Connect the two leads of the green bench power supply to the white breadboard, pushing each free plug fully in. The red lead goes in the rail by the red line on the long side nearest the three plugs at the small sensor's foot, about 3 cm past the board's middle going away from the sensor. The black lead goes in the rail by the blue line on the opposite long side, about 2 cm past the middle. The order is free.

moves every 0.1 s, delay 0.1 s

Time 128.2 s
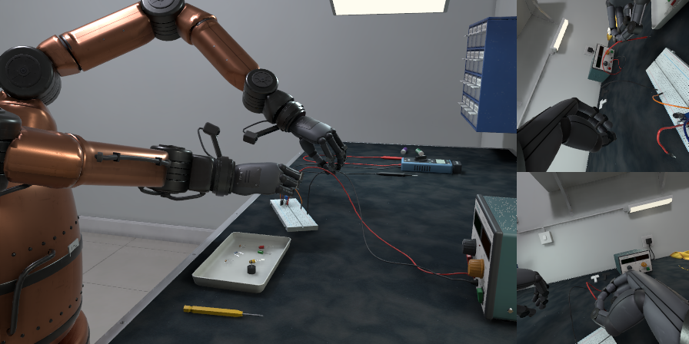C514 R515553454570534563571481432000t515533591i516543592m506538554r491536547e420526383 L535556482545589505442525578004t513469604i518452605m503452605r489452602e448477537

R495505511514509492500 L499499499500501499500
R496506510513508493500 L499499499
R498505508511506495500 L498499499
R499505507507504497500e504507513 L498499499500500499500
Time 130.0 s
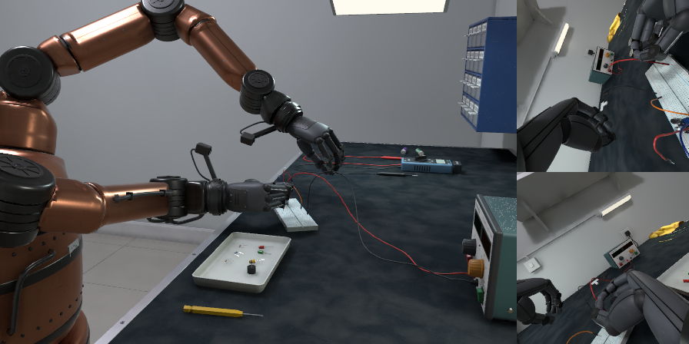C514 R514558462583502555555493417000t515533591i516543592m506538554r491536547e422544396 L534555480547588504444526579004t513469604i518452605m503452605r489452602e448478538

hold
hold
hold
Rt500506497i501494496m500500499
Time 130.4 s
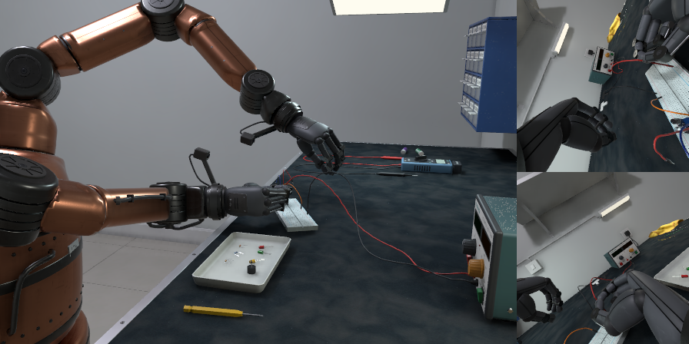C514 R513559463583500556555493417000t515533591i516543592m506538554r491536547e422544397 L534555480547588504444526579004t513469604i518452605m503452605r489452602e448478538

hold
hold
R500501500
R501503500e503495502
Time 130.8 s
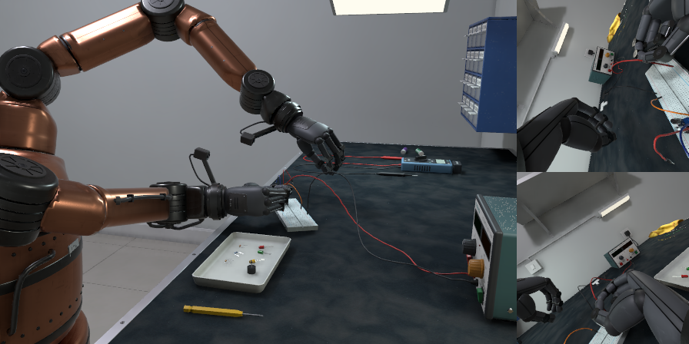C514 R513559463583500555555493417000t515533591i516543592m506538553r491536547e422544397 L534555480547588504444526579004t513469604i518452605m503452605r489452602e448478538

R501502500
hold
hold
hold
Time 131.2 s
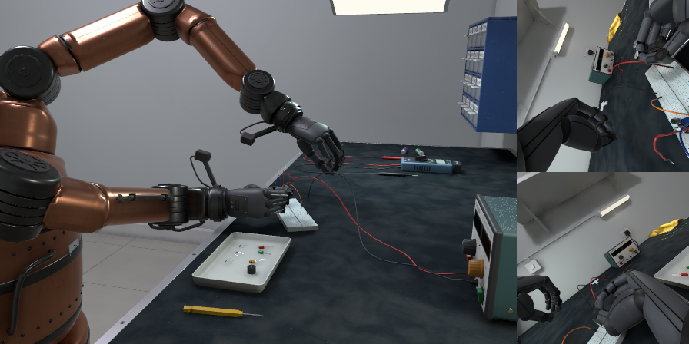C514 R514560463583500555555493417000t515533591i516543592m506538553r491536547e423542398 L534555480547588504444526579004t513469604i518452605m503452605r489452602e448478538

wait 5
R500500500
hold
R500500500
R500501500
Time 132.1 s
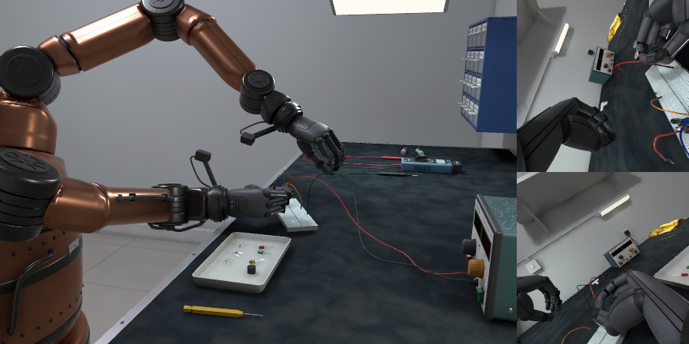C514 R514560463583500555555493417000t515533591i516543592m506538553r491536547e423542398 L534555480547588504444526579004t513469604i518452605m503452605r489452602e448478538

hold
hold
hold
R500501499
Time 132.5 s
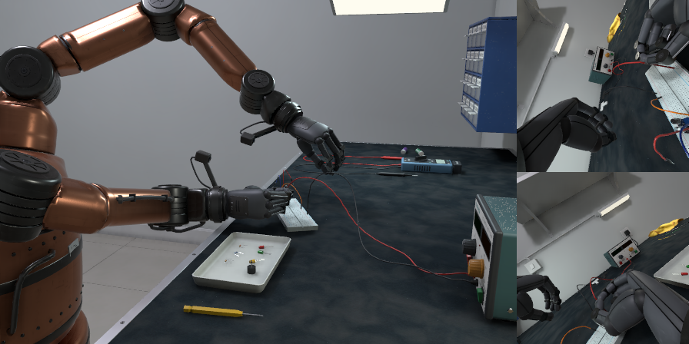C514 R514561463583500556555493417000t515533591i516543592m506538553r491536547e423543398 L534555480547588504444526579004t513469604i518452605m503452605r489452602e448478538

hold
hold
R499500500
hold
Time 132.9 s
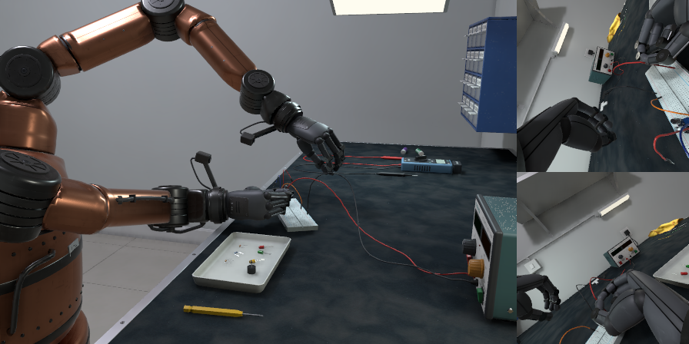C514 R514561463583500556555493417000t515533591i516543592m506538553r491536547e423543398 L534555480547588504444526579004t513469604i518452605m503452605r489452602e448478538

R500501500
hold
hold
hold
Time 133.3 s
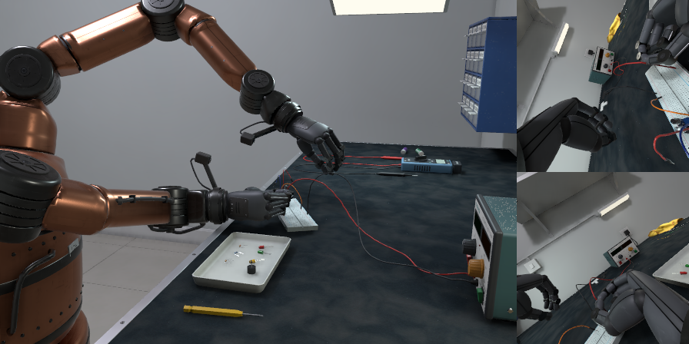C514 R514561463583500555555493417000t515533591i516543592m506538553r491536547e423543398 L534555480547588504444526579004t513469604i518452605m503452605r489452602e448478538

hold
hold
R499500500499500501500
R499501500i501493495
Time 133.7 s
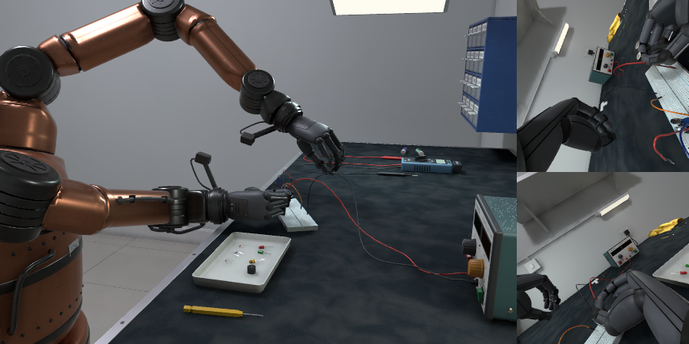C514 R514561463583500555555493417000t515533591i516543592m506538553r491536547e423543398 L534555480547588504444526579004t513469604i518452605m503452605r489452602e448478538

R499501500500500501500
R500501500500500501500
R500500500500500501500
R499500500499500501500
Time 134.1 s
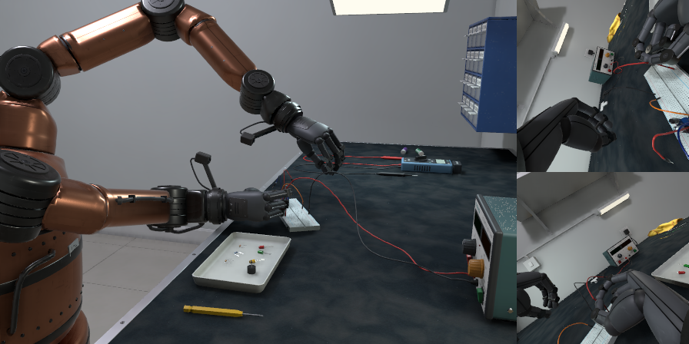C514 R514562463583502555556493417000t515533591i519542592m506538553r491536547e423543397 L534555480547588504444526579004t513469604i518452605m503452605r489452602e448478538

R499500500499500502500
R499501500
R499501500500500501500t502507497
hold
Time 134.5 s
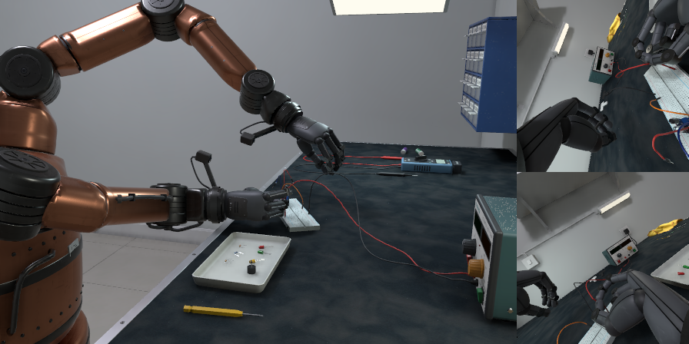C514 R513562463583505555556494417000t514533591i519542591m506538553r491536547e423542397 L534555480547588504444526579004t513469604i518452605m503452605r489452602e448478538

R500501500500500501500
R500501500499500501500t501507496i498495497
R499500500499500501500
R499499500500500501500
